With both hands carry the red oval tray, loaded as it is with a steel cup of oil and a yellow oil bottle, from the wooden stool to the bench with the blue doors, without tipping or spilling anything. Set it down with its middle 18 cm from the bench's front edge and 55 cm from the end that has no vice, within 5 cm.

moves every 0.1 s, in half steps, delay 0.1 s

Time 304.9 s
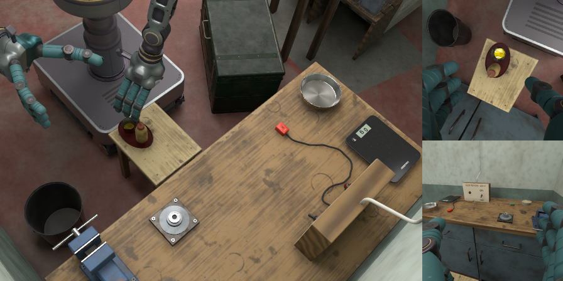C562 R421778438585508447447500415202t500381732i537616735m500616735r463616735e315665475 L460877495483598491545515588141t500586732i537417735m500417735r463417735e490683524

L463546492505520476500
L464540491503520477500
L470536492502518480500
L477526497500512484500
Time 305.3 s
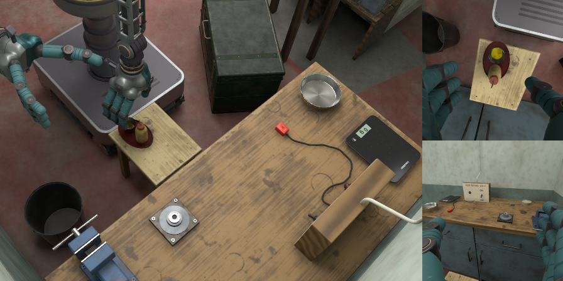C562 R421778438585507447447500415202t500381732i537616735m500616735r463616735e315665475 L454887493497600497559505581141t500586732i537417735m500417735r463417735e454691517

L486516499500508488500
L493506500
hold
hold
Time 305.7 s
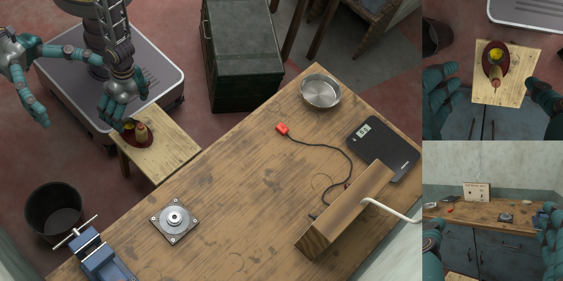C562 R421778438585508447447500415202t500381732i537616735m500616735r463616735e315665475 L452890492502600497562501578141t500586732i537417735m500417735r463417735e443694517

hold
hold
hold
L500496504
L501494506
